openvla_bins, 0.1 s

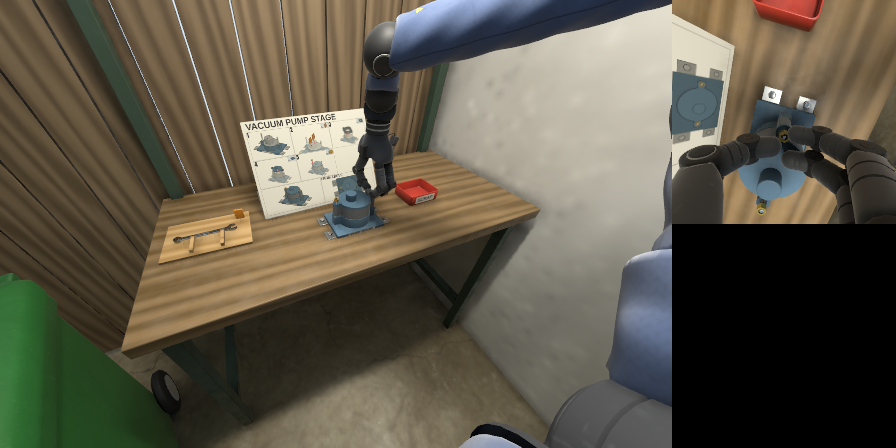R 104 -96 712, -1 78 63, 57 52 -63, 3, tips 0 -15 158, 15 13 161, -15 8 158. Base. Head -13 39. Camera 475, 0 -77 -63

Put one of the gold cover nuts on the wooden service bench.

128 127 127 128 125 125 0 128 128 128 128 128 128 128 127 128 128 128 128 128 128
